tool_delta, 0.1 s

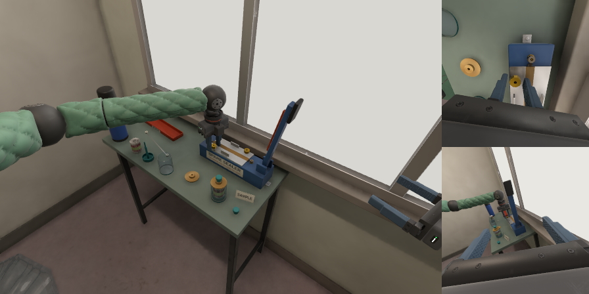R 382 417 342, -54 7 84, 84 5 54, 110. L -20 612 728, 0 100 0, 78 0 62, 33. Camera 1408, 1 65 76, 100 -1 0

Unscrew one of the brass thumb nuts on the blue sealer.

R500500500500500500500 L500500500500500556500
